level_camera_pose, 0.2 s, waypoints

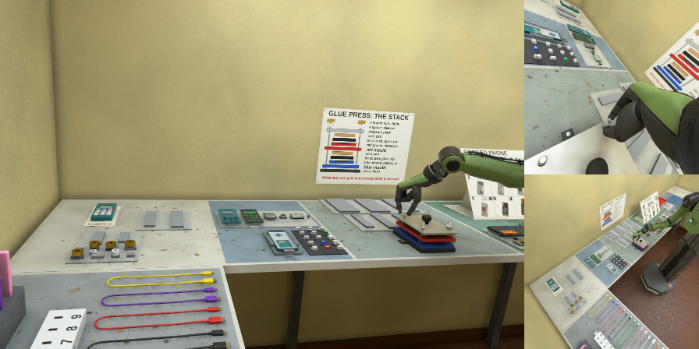R 507 387 1255, -2 100 1, -77 -2 64, 5, tips 16 32 124, 16 60 126, 7 45 64, -10 43 58. Base. Camera 478, 2 23 97, 100 -7 0
R627597564498600501423498564005t500500500i500500500m500500500r500500500 B500500500

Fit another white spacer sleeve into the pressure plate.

R627599564498600501423498563000t500508498i501492498
